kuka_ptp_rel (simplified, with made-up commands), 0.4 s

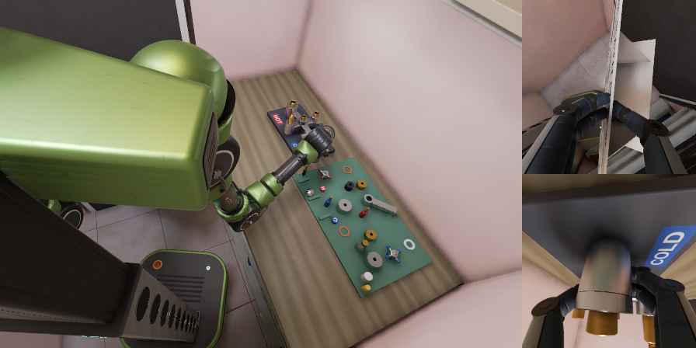R joints 45 10 99 18 -50 -151, 563 -557 906, 64 18 -75, -42 90 -14, 31, tips 0 -23 143, 12 26 146, -12 24 145. L joints -8 -4 142 -5 -103 160, 406 223 978, -4 29 -96, 94 -32 -13, 0, tips 0 8 145, 12 -6 145, -12 -6 146. Torso joints 608. Base. Camera -175 -321 1671, 56 -4 -82, 5 -100 8

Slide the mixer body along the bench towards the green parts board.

R: PTP_REL {A1 0.02, A2 -0.05, A3 0.04, A4 0.00, A5 -0.01, A6 -0.03}
R: GRIP(15.8)
L: PTP_REL {A1 0.03, A2 0.06, A3 -0.11, A4 0.03, A5 0.02, A6 -0.02}
L: SET_thumb({thumb_x 0.0, thumb_y -0.1, thumb_z -1.0})
L: SET_middle({middle_x 0.0, middle_y -1.1, middle_z 0.1})
